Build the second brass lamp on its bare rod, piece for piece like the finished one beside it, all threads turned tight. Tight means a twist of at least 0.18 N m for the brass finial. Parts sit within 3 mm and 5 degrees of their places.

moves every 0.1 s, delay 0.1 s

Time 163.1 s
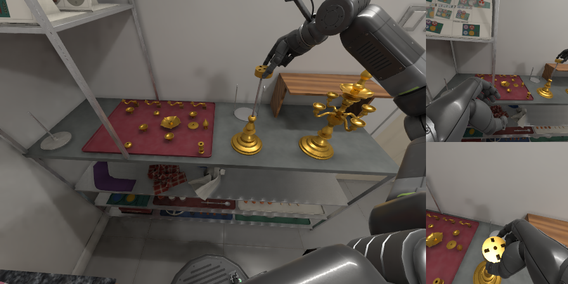C547 R542553381454588508518501598034t514514625i515581626m507545563r490543556l478542551e611548305 L400550277564572528520520404040t515480624i521426625m504426625r488425622l473423609e379545166 E482545

R500504500
R501503500
hold
hold
R500498500
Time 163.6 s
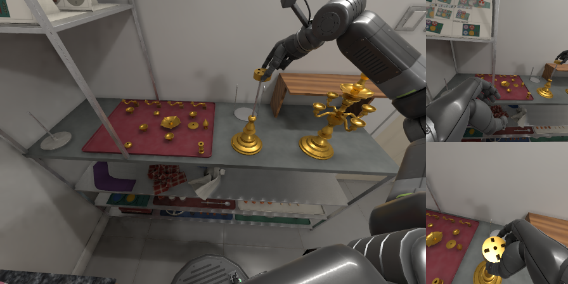C547 R542555382454588508518501598034t514514625i515581626m507545563r490543556l478542551e611548304 L400550277564572528520520404040t515480624i521426625m504426625r488425622l473423609e379545166 E482545

R500499500
R500505500
R500513500
R500526500
R500539500
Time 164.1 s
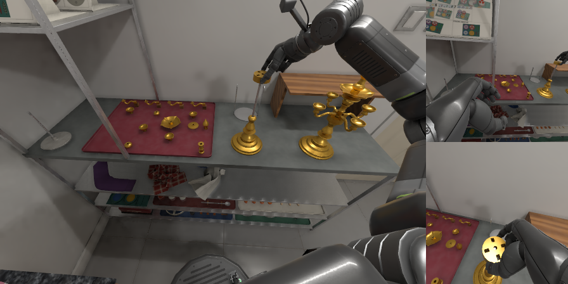C547 R542559382454588508518500598034t515514625i515581626m507545563r490543556l478542551e613550303 L400550277564572528520520404040t515480624i521426625m504426625r488425622l473423609e379545167 E482545

R500544500
R500544500e508507491
R500545500
R500543500
R500537500
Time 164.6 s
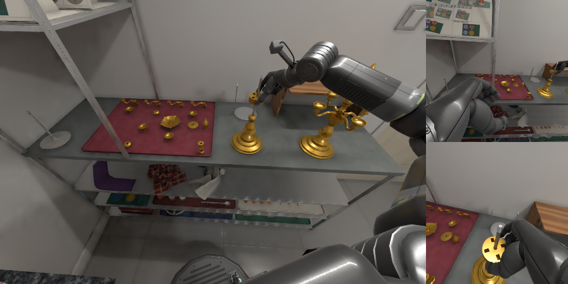C547 R542582381454588508518501598034t514514625i515581626m507545563r490543556l478542551e616555298 L400549277564572528520520404040t515480624i521426625m504426625r488425622l473423609e379545166 E482545

R500529500
R500519500
R500512500t502514498i502486498
Rt501505500i501495500
R500500500t500499500i500501500
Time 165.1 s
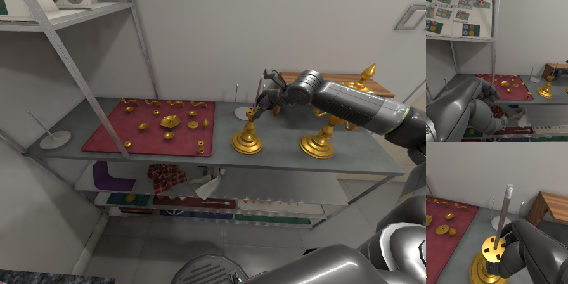C547 R542595381453588508518500598034t515513625i515581626m507545563r490543556l478542551e617557298 L400549277564572528520520404040t515480624i521426625m504426625r488425622l473423609e379545166 E482545

Rt500499500
Rt500498500i500502500
Rt500498500i500502500
Rt500494500i500505500m500499502r500499501l500499501
Rm500499506r500500503l500500503
Ri500502500m500498507r500499504l500499504
Rm500499507r500499503l501498505
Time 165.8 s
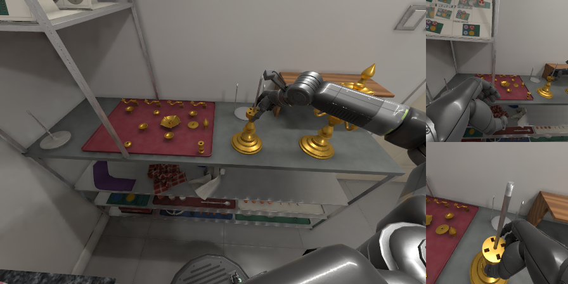C547 R542595381454588508518500598044t514506625i515588626m507544567r490543558l478542553e617557298 L400549277564572528520520404040t515480624i521426625m504426625r488425622l473423609e379545167 E482545

Rm500500505r500497504
Rm499501504r500498504
Rt500501500r500498503l500500502
Rr500500502
Rr500500502l500500502
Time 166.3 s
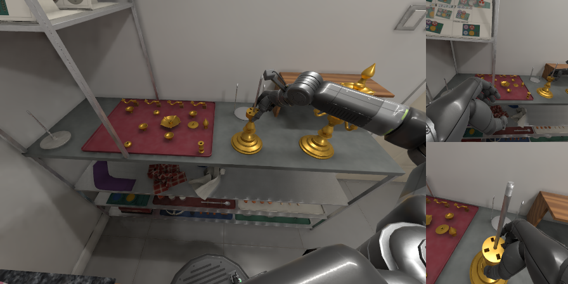C547 R542595381454588508518500598045t515506625i515587626m506544574r490539564l478540558e617557298 L400549277564572528520520404040t515480624i521426625m504426625r488425622l473423609e379545167 E482545

R501499501e500494499 Le501493498
R504497500r500501501
R509494499
R517490497
R522482496l501499500
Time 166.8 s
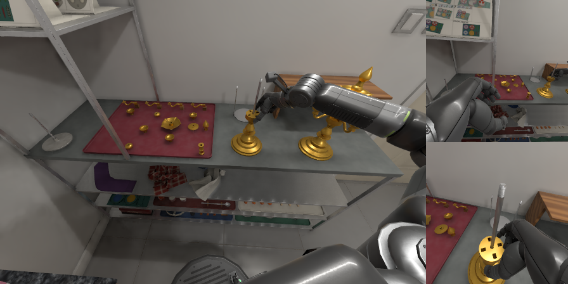C546 R546594381454588508518501598044t515506625i515587626m506544574r490540566l478540559e619557296 L400551277564572528520520404040t515480624i521426625m504426625r488425622l473423609e379546167 E482545

R525481490500499499500
R524482482500497498500
R523483471500494497500
R522485461500491496500
R522485456500490496500
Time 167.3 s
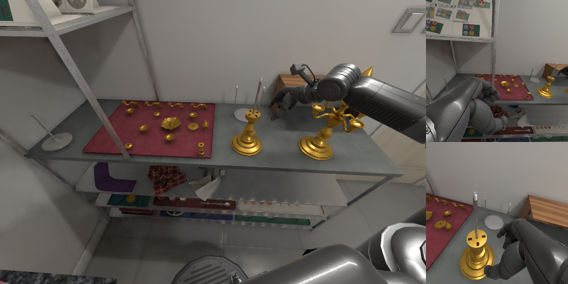C546 R559585369457590505511499599044t515506625i515587626m506544574r490540566l479539559e626553281 L400551277564572528520520404040t515480624i521426625m504426625r488425622l473423609e379546167 E482545

R522485454500489495500
R522485454500489495500
R522486454500489495500e509499454
R522485454500489495500e506501453
R522485454499489495500e504503453
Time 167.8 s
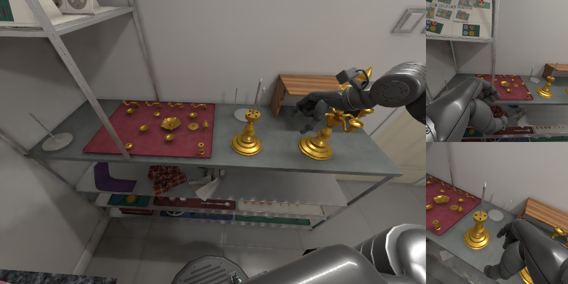C546 R571578343465594499491497600044t515506625i515587626m506544574r490540566l479539559e632551256 L400551278564571528520520404040t515480624i521426625m504426625r488425622l473423609e379546167 E482545

R522486454499490495500e500504456
R522485455500490496500e498508455
R521486457499490496500
R518488462499491496500
R514491472499493497500
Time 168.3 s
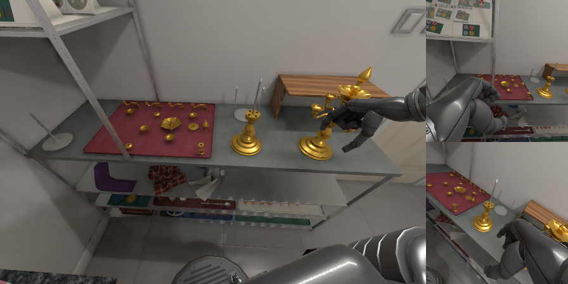C546 R582571320473596494475499597044t515506625i515587626m506544574r490540566l479539559e631555234 L400551278564572528520520404040t515480624i521426625m504426625r488425622l473423609e379546168 E482545

R509494483499495498500
R504497493
hold
hold
hold
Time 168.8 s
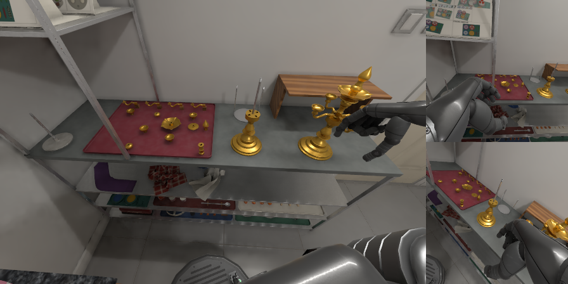C546 R585569315475597492470500595044t515506625i515587626m506544574r490540566l479539559e630555230 L400551278564572528520520404040t515480624i521426625m504426625r488425622l473423609e379546168 E482545

hold
hold
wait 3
Re500506503
Re501515507
Re501519510 Le501501498
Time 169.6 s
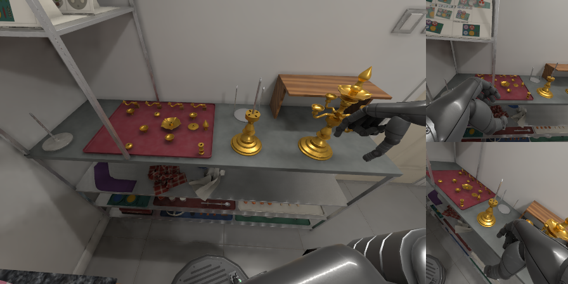C546 R585569315475597492470500595044t515506625i515587626m506544574r490540566l479539559e630558232 L400551278564572528520520404040t515480624i521426625m504426625r488425622l473423609e379546168 E482545

R500500502e500519512
Re500518511
Re500516508
hold
hold
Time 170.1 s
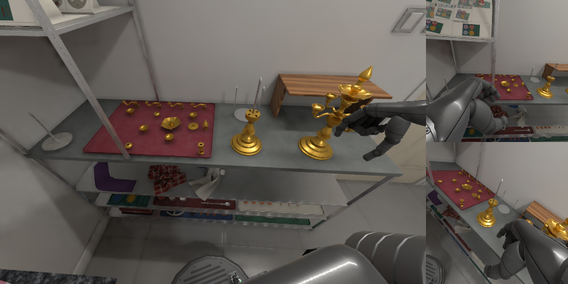C546 R585569315475597492470500595044t515506625i515587626m506544574r490540566l479539559e630566237 L400551278564572528520520404040t515480624i521426625m504426625r488425622l473423609e379546167 E482545

R499499501
hold
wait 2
B500500503
B500500510
B500500518
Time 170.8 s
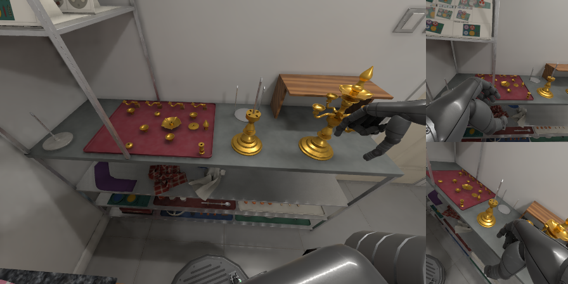C546 R585569315475597492470500595044t515506625i515587626m506544574r490540566l479539559e631565237 L400551278564572528520520404040t515480624i521426625m504426625r488425622l473423609e379546167 E482545

B500500527
B500500534
B500500541
B500500548
B500500554
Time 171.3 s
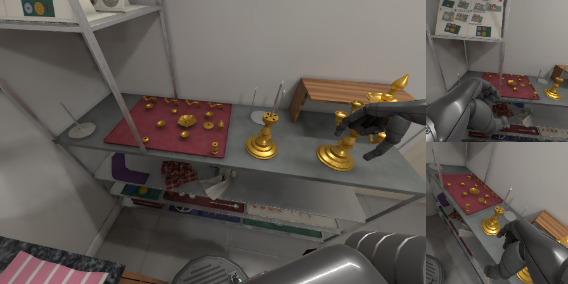C546 R585569315475597492470500595044t515506625i515587626m506544574r490540566l479539559e630565237 L400551278564572528520520404040t515480624i521426625m504426625r488425622l473423609e379546168 E482545

B500501560
B500501565
B500500570
B500500575
B500500577
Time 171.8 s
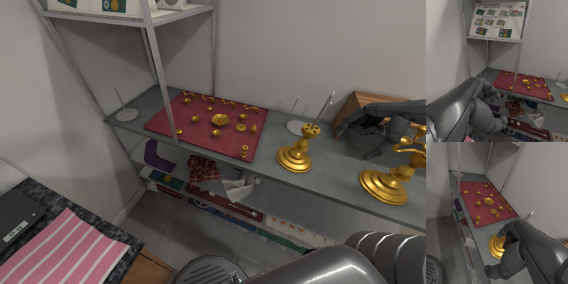C546 R585569315475597492470500595044t515506625i515587626m506544574r490540566l479539559e631565237 L400551278564571528520520404040t515480624i521426625m504426625r488425622l473423609e379546168 E482545

B500500579
B499500583
B499501584
B500501583
B500500582
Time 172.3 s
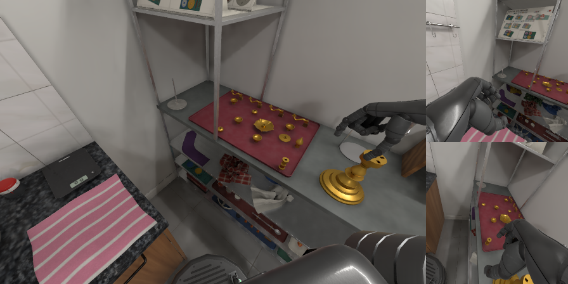C546 R585569315475597492470500595044t515506625i515587626m506544574r490540566l479539559e630565237 L400551278564571528520520404040t515480624i521426625m504426625r488425622l473423609e379546168 E482545

B500500580
B500500578
B500500576
B500500572
B500501567
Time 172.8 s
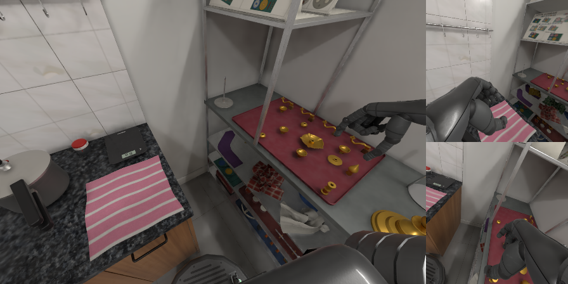C546 R584569315475597492470500595044t515506625i515587626m506544574r490540566l479539559e630565237 L400551278564572528520520404040t515480624i521426625m504426625r488425622l473423609e379546167 E482545

B500501562
B500500557
B500500550
B500500544
B500500536
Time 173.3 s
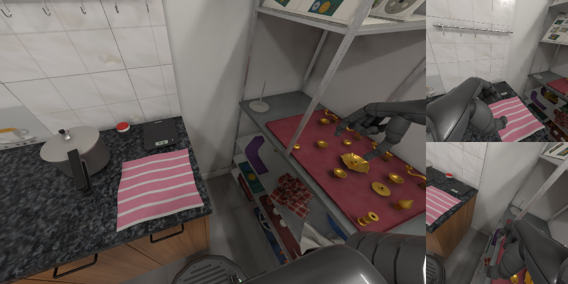C546 R584569315475597492470500595044t515506625i515587626m506544574r490540566l479539559e630565237 L400551278564571528520520404040t515480624i521426625m504426625r488425622l473423609e379546167 E482545

B500500529
B500500522
B500500514
hold
hold
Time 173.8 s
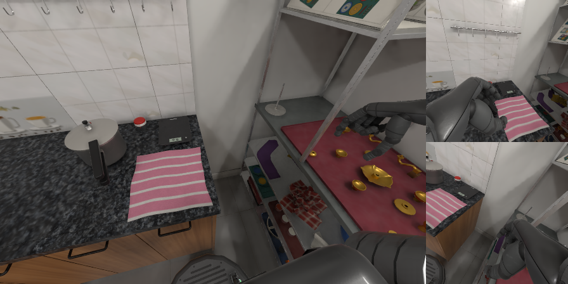C546 R585569315475597492470500595044t515506625i515587626m506544574r490540566l479539559e630565237 L400551278564572528520520404040t515480624i521426625m504426625r488425622l473423609e379546167 E482545

hold
E494499
E475495
E445489
E411482
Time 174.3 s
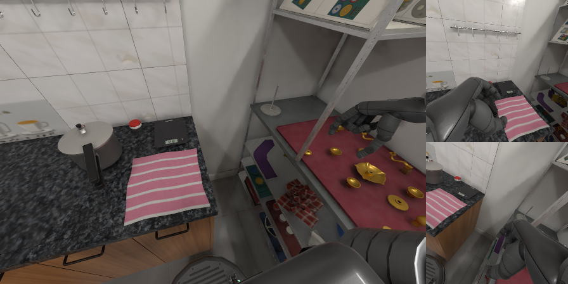C545 R576569322476597490462500592044t515506625i515587626m506544574r490540566l479539559e629566249 L396551268561572534529520406040t515480624i521426625m504426625r488425622l473423609e385546157 E477544

E383476
E364472
E357470
E362471
E380475
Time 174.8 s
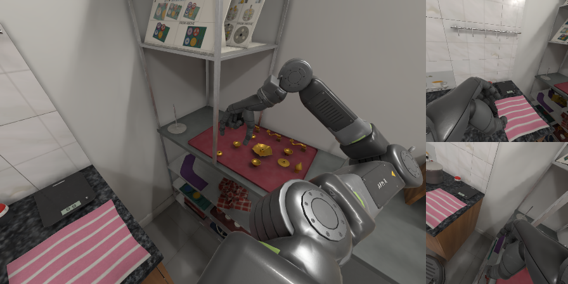C536 R498573349488597477411500546044t515506625i515587626m506544574r490540566l479539559e586569327 L395554191525572565582520447040t515480624i521426625m504426625r488425622l473423609e458549099 E437536

E409481
E444489
hold
hold
hold
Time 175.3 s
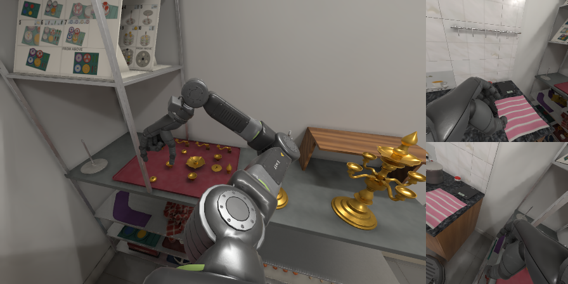C532 R459574342496597474401500515044t515506625i515587626m506544574r490540566l479539559e549571349 L412556160503572570595520476040t515480624i521426625m504426625r488425622l473423609e501551093 E418532

hold
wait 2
R502500506501502499500
R506500513502504497500t500506500i500494500
R513501524503508495500t500510500i500490500
R518502533504511494500t500510500i500490500
